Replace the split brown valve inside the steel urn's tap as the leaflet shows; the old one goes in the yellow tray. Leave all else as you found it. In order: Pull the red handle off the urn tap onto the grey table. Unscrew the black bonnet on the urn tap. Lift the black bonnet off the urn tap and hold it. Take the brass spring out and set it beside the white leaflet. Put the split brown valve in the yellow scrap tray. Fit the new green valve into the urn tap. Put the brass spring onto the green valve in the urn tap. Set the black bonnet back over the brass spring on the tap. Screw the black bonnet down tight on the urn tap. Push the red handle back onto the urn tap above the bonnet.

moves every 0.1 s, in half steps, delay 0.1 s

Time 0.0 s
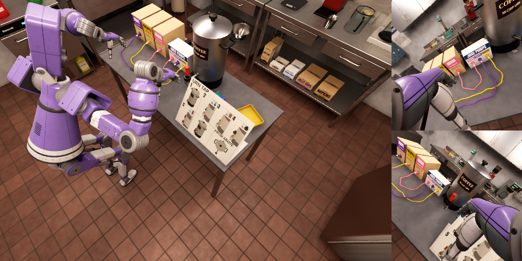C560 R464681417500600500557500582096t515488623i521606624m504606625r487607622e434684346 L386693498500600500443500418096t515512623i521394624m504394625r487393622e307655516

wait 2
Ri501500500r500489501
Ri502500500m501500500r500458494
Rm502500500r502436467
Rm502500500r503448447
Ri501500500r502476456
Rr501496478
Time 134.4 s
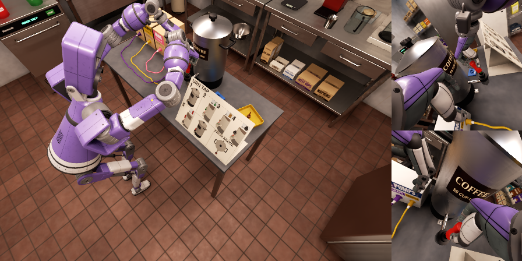C560 R490699472482598490585520548007t515531624i516561625m507545563r490543556e469666392 L469687504500600500404500527052t515487624i523419626m506419625r490460566e382672501

R500502500
R500508500502500499500
R500516500
R500514500502500499500
R500510500
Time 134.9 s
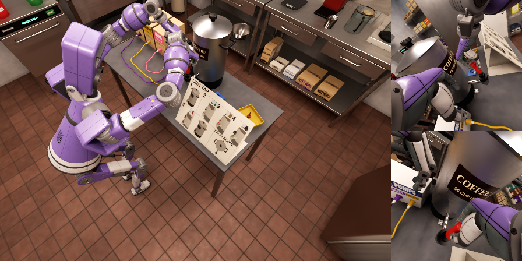C560 R490701472483598491585520548007t515531624i516561625m507545563r490543556e470667391 L469687504500600500404500527052t515487624i523419626m506419625r490460566e382672501

R498504499
R496502499
R495500497
R495502497
R495502497504500493500
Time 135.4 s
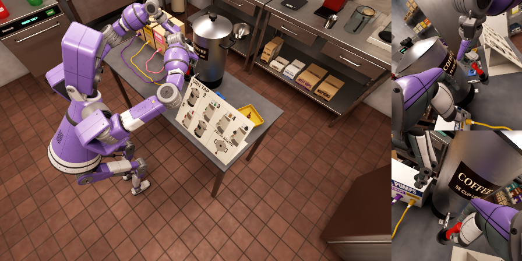C560 R489702472483598491585519548007t515531624i516561625m507545563r490543556e470668391 L469687504500600500404500527052t515487624i523419626m506419625r490460566e382672501

R493504496507500488500e508494479
R492504494510500484500
R493504496509500483500
R493506496509500483500
R495506497508500485500
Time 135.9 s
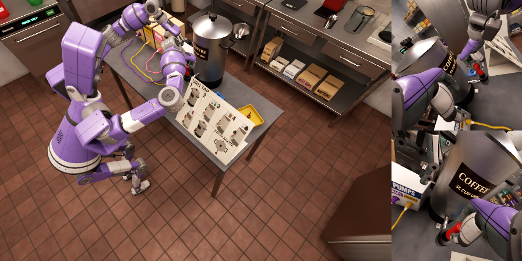C560 R488703471496600498587505549007t515531624i516561625m507545563r490543556e473668386 L469687504500600500404500527052t515487624i523419626m506419625r490460566e382672501

R498504499
hold
Rt502512497
hold
R500502500t502514496i502486496
R500512500t502516495i502485495
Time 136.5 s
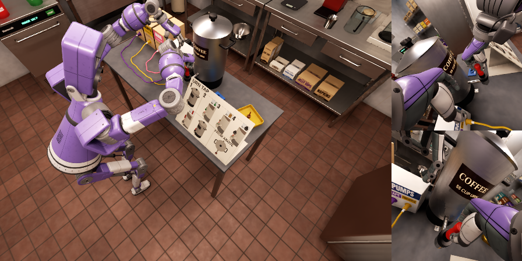C560 R488704471501600501587499549007t516531624i516561625m507545563r490543556e473668383 L469687504500600500404500527052t515487624i523419626m506419625r490460566e382672501

R500522500t502517495i502484495
R500532500500500500500
R502534499t502515495i503484494
R501534498t501515495
hold
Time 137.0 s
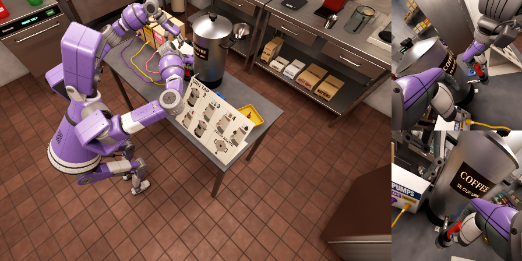C560 R487706471502600503587497549005t516533624i516560625m507546562r490543556e474670383 L469687503501600500404501527052t515487624i523419626m506419625r490460566e382672501

hold
hold
R500520500
R500512500
R499504498
R499496498
